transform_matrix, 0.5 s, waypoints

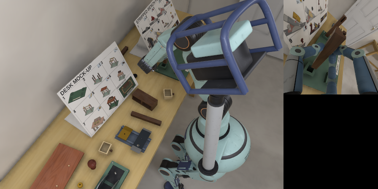R 350 -290 163, 3 -94 -34, -98 -8 16, 16, tips 0 -24 146, 8 9 143, -7 9 143. Base. Camera -40 721 1167, 28 -52 -80, -88 -48 1
matrix: 0.177 -0.984 0.026 0.350 -0.328 -0.084 -0.941 -0.290 0.928 0.158 -0.338 0.163; gripper: 0.016; thumb: 0.000 -0.024 0.146; index: 0.008 0.009 0.143; middle: -0.007 0.009 0.143
base: 0.000 0.000 0.000

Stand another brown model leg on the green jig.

matrix: 0.170 -0.985 0.030 0.348 -0.445 -0.104 -0.890 -0.290 0.879 0.138 -0.456 0.160; gripper: 0.001; thumb: 0.000 -0.014 0.143; index: 0.008 0.004 0.141; middle: -0.005 0.003 0.141
